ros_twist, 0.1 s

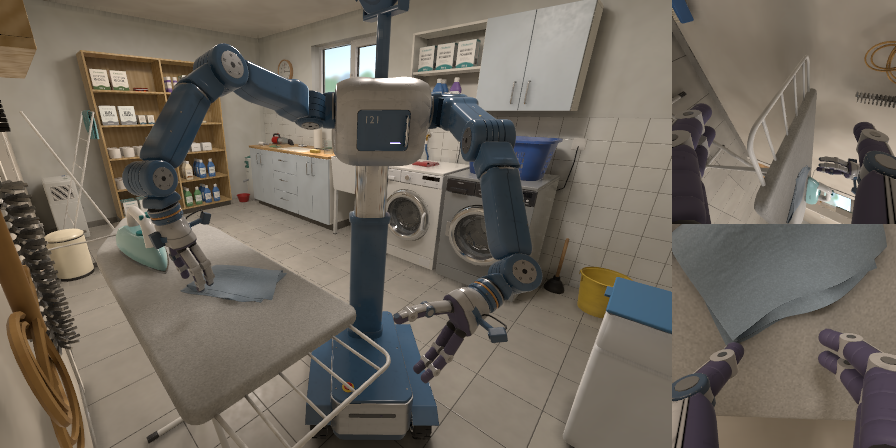R 541 -460 944, -12 15 -98, 61 79 5, 71, tips 0 -48 150, 12 40 148, -12 41 148. L 720 -2 913, 35 -85 -40, 15 -37 92, 126, tips 0 76 146, 12 -74 147, -12 -74 147. Camera 1152 -136 1296, -94 -1 -34, -1 100 0

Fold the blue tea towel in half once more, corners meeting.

right_twist: {linear: {x: -0.051, y: -0.032, z: 0.006}, angular: {x: 0.03, y: -0.02, z: 0.64}}
right_gripper: {position: 0.060}
right_thumb: {thumb_x: 0.000, thumb_y: 0.034, thumb_z: -0.014}
right_index: {index_x: 0.000, index_y: 0.000, index_z: 0.000}
right_middle: {middle_x: 0.000, middle_y: 0.000, middle_z: 0.000}
left_twist: {linear: {x: 0.000, y: 0.000, z: 0.000}, angular: {x: 0.00, y: 0.00, z: 0.00}}
left_gripper: {position: 0.126}
left_thumb: {thumb_x: 0.000, thumb_y: 0.000, thumb_z: 0.000}
left_index: {index_x: 0.000, index_y: 0.000, index_z: 0.000}
left_middle: {middle_x: 0.000, middle_y: 0.000, middle_z: 0.000}
